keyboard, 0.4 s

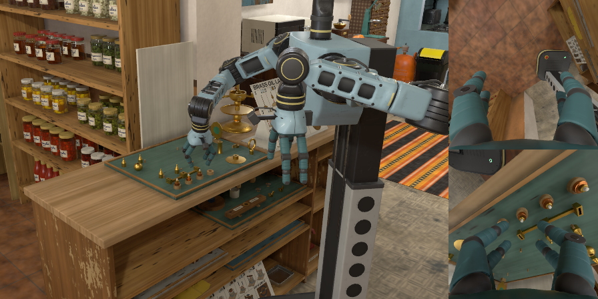R -84 672 1573, -6 97 21, -96 0 -29, 43, tips 19 -30 131, 19 30 131, -19 29 131, -19 -29 131. L 142 416 954, 0 100 0, -16 0 99, 112, tips 19 66 131, 19 -66 131, -19 -66 131, -19 66 131. Base. Camera 751, 1 37 93, 100 -1 0

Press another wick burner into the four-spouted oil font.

R> d1 f15 w4 x10 thumb 0 5 0 index 0 -5 0 middle 0 -4 0 ring 0 5 0
